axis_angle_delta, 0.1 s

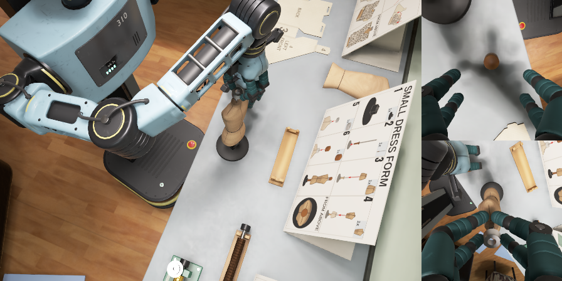R 427 84 312, -1 -6 -100, 96 -27 0, 2, tips 19 -11 128, 19 7 127, -19 18 131, -19 -18 131. L 363 197 77, -1 0 -100, -98 18 1, 80, tips 19 48 131, 19 -48 131, -19 -48 131, -19 48 131. Base. Camera 625 -276 961, -26 29 -92, 82 57 -6

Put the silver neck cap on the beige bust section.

right position: -0.2 -0.2 -0.7; gripper: 0.1; thumb: 0.0 0.0 0.1; index: 0.0 0.1 0.0; middle: 0.0 -1.1 -0.4; ring: 0.0 1.2 -0.4
left position: 0.0 0.0 0.0; rotation: 0.96 -0.27 -0.10 0.1; gripper: 8.0; index: 0.0 -0.1 0.0; middle: 0.0 0.0 0.0; ring: 0.0 0.0 0.0
base: 0.0 0.0 0.0
